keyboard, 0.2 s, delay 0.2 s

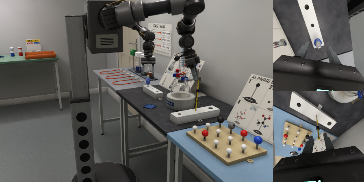R 333 354 1372, 29 95 -12, 38 0 93, 34. L 85 449 1908, -3 97 -26, -99 0 12, 60. Base. Camera 601, 0 30 95, 100 1 0

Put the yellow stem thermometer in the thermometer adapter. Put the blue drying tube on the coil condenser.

R> d5 f17 s3 x14 L> f21 s2 l1 x14
